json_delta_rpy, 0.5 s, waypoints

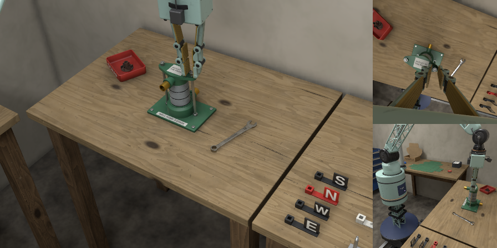R 860 -42 186, 0 0 -100, 18 -98 0, 22. Camera -50 -753 997, 58 48 -66, 58 -81 -8

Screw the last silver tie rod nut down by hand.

{"arm": {"position": {"x": 0.0, "y": -0.1, "z": 0.1}, "rotation": {"roll": 0.2, "pitch": 0.0, "yaw": 42.3}}}
